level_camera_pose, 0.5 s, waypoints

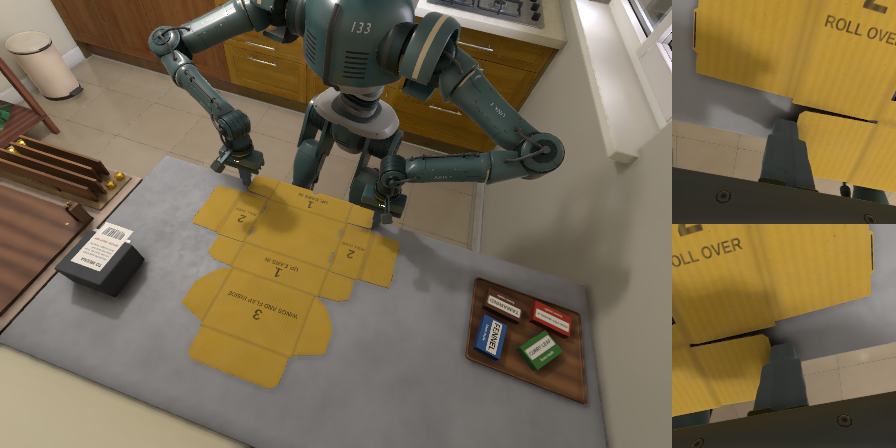R -210 741 640, -1 100 1, -95 -1 32, 0. L 176 742 512, 0 100 -1, -95 0 31, 0. Base. Camera 762, 7 83 56, 100 -8 0
R448685410499600501405499532000 L544685378500600499405500531000 B500500500

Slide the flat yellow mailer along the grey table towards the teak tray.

R449685410500600501405500532000
